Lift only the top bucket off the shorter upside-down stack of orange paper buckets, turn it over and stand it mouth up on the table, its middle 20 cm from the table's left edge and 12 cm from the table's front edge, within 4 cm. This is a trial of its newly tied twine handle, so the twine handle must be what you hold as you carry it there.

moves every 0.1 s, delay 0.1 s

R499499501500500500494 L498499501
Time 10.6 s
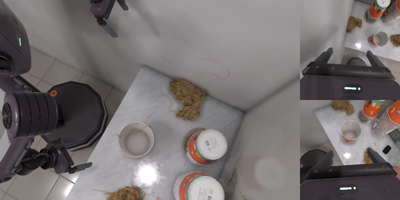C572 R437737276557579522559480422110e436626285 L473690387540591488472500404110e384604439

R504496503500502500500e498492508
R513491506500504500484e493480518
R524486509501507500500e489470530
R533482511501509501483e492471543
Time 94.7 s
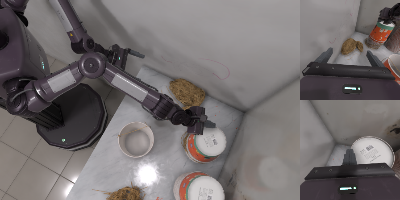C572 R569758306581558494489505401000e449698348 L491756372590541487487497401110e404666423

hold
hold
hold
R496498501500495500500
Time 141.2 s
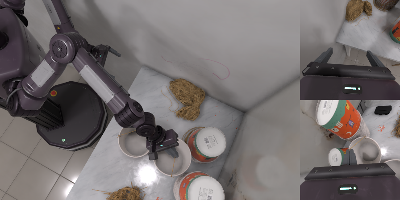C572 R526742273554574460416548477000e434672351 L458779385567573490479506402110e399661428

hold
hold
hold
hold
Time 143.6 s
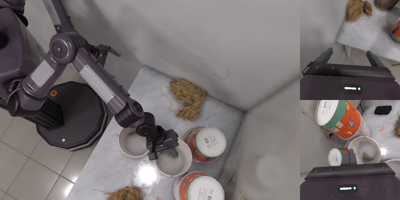C572 R526742273554574460416548477000e434672351 L458779385567573490479506402110e399661428

hold
hold
hold
R498495501500497500500
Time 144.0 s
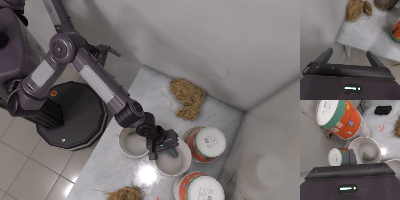C572 R526742273554574460416548477000e434672351 L458779385567573490479506402110e399661428

R499490501500494500500
R499486501499491500500
R499483502499489500500
R498481504500486500500
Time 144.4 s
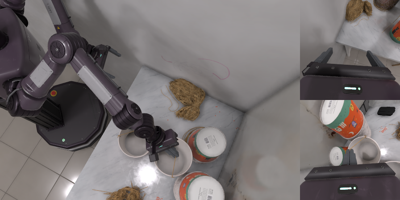C572 R526738273557574465418548467000e432669349 L458779385567573490479506402110e399661428

R499479505500484500500
R499480506500484500500
R499480506500484500500
R499482507500484500500
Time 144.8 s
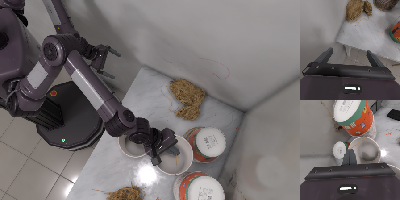C572 R526729276564574480428547449000e431664343 L458779385567573490479506402110e399661428

R498484509499484500500
R497484511499483500500
R496484515500483500500
R495484517500484500500
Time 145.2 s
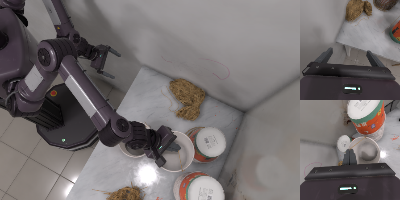C572 R526721281567574498446547430000e429660337 L458779385567573490479506402110e399661428

R494485520499484500500
R493487523499484499500
R492489525500484500500
R492492526500484500500e496495492
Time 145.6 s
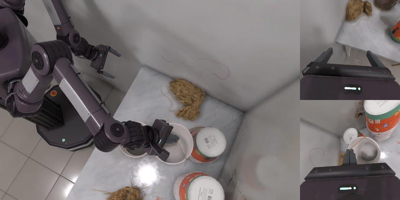C572 R523716290566574514465546418000e427658335 L458779386567573490479506402110e399661428

R491496526499483500500e496495493
R490498529499483500500e493493494
R489499532499484499500e492493496
R487500532500485499500e492494498
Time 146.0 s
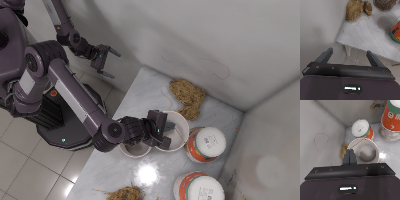C572 R520715303561574528487544411000e423654333 L458779385567573490479506402110e399661428

R487500533500485500500e491494497
R486500533499486500500e492495500
R486500533499486499500e495498505
R485501533499486499500e495498504
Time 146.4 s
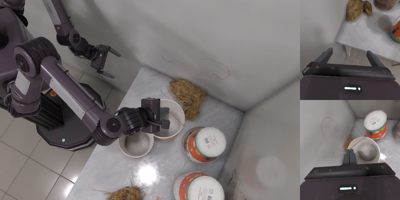C572 R515716315554574539505544410000e419652334 L458779385567573490479506402110e399661428

R484502532499486500500e492496499
R483504531499487500500e493497500
R483507529500487499500
R484511527500488499500e500501505
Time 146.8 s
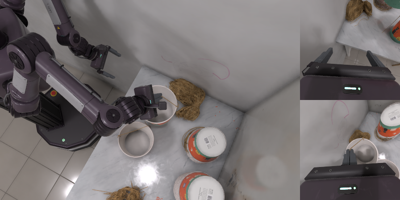C572 R508718329546575549524542413000e415651336 L458779385567573490479506402110e399661428

R485516525500489500500e498499500
R485520524500490500500e500500501
R485522521500490499500e505503505
R486524518499490499500e509506506
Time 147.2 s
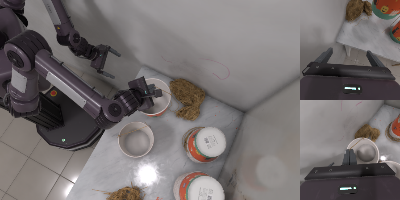C572 R502726340538574556539542418000e415651337 L458779385567573490479506402110e399661427

R487526514499491500500
R489528511500492499500
R491530508500492499500
R493529506500494500500
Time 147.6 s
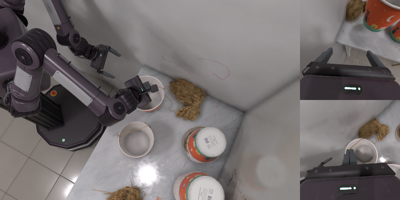C572 R497738346531574560550540424000e420654339 L458779386567573490479506402110e399661427

R494528504500496500500
R496525502
R497521501
R498516501
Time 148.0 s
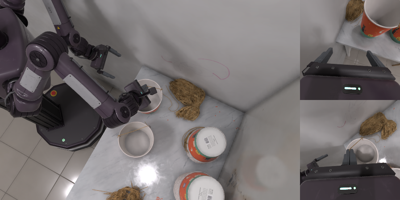C572 R495751347527574561554541427000e426659340 L458779385567573490479506402110e399661427

R498511501
R498509501
R499508500
R499508500
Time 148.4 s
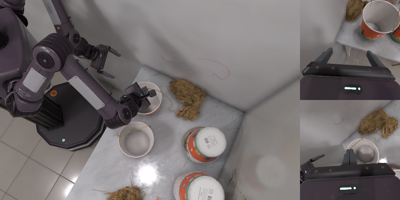C572 R495756347527574561554540426000e429661340 L458779385567573490479506402110e399661427

R499508501
R498505501
hold
hold
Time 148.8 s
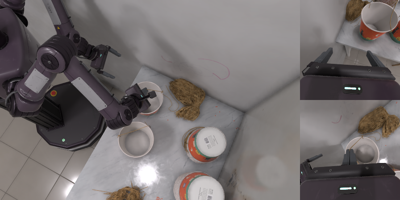C572 R495759347527574561554541426000e430662340 L458779385567573490479506402110e399661427

hold
R499499500
hold
R500499501
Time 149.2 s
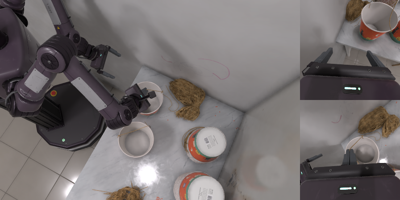C572 R495759347527574561554540426000e430662340 L458779385567573490479506402110e399661427

R500499501
hold
hold
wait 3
R498499501500500499535
